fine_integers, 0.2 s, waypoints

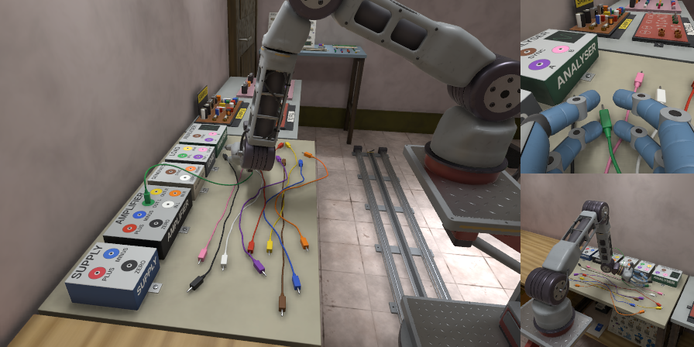R 821 -187 39, 30 -86 -40, -94 -33 0, 12, tips 18 -14 146, 18 14 146, -18 14 147, -18 -13 146. Base. Camera 659 776 514, 9 -86 -49, -99 -11 2
82080,-18675,3865,18002,-12742,11688,1204,1842,-1420,14613,1842,1383,14631,-1842,1401,14661,-1842,-1340,14630,0,0,0

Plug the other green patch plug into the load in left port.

82270,-18604,3297,18008,-12744,11694,1233,1842,-1440,14621,1842,1413,14641,-1842,1424,14628,-1842,-1370,14641,-4,-9,0
